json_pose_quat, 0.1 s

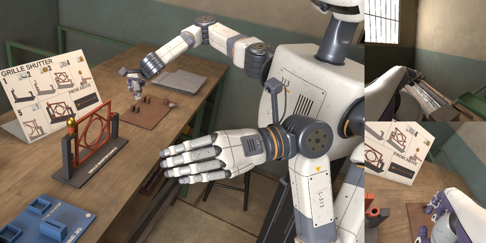R 359 -574 214, -4 -12 -99, 3 -99 11, 13, tips 17 27 106, 17 66 107, 6 43 74, -10 40 66, -22 39 60. L 552 127 471, 57 -58 -58, -82 -38 -42, 96, tips 15 12 123, 21 -106 124, 4 -106 125, -13 -107 122, -28 -104 102. Camera 818 504 811, -48 -72 -51, -87 48 14
{"right": {"position": [0.359, -0.574, 0.214], "rotation": [0.058, 0.998, 0.013, -0.021], "gripper": 0.013, "thumb": [0.017, 0.027, 0.106], "index": [0.017, 0.066, 0.107], "middle": [0.006, 0.043, 0.074], "ring": [-0.010, 0.040, 0.066], "little": [-0.022, 0.039, 0.060]}, "left": {"position": [0.552, 0.127, 0.471], "rotation": [0.057, 0.696, -0.554, 0.454], "gripper": 0.096, "thumb": [0.015, 0.012, 0.123], "index": [0.021, -0.106, 0.124], "middle": [0.004, -0.106, 0.125], "ring": [-0.013, -0.107, 0.122], "little": [-0.028, -0.104, 0.102]}}

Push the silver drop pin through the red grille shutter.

{"right": {"position": [0.309, -0.603, 0.198], "rotation": [0.067, 0.997, 0.035, -0.024], "gripper": 0.011, "thumb": [0.017, 0.028, 0.106], "index": [0.017, 0.067, 0.107], "ring": [-0.011, 0.040, 0.066], "little": [-0.021, 0.039, 0.059]}}
